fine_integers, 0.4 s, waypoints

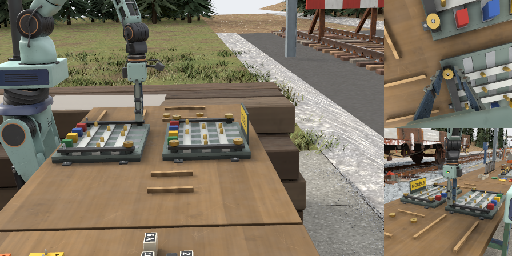R 414 -190 63, -1 -1 -100, 0 -100 1, 37. Base. Camera 574 -1971 439, 1 97 -24, 100 -2 -2
41394,-18956,6267,31357,53,-113,3719,0,0,0

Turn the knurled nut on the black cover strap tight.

41301,-18910,6183,27762,14654,-242,3720,8,-5,-1
